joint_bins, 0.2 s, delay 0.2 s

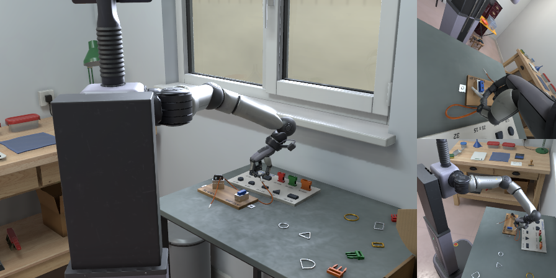R joints 86 18 -63 72 -102 101 0, 319 -442 90, -11 -1 -99, -6 100 0, 0, tips 15 32 91, 16 43 92, 5 38 53, -8 36 47. Torso joints 827. Base. Camera -1234 -214 742, 95 -3 -31, -4 -100 -2

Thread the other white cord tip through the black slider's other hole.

134 117 136 129 144 117 167 0 128 128 128 128 128 128 128 128 128 128 128 128 128 128 128 128
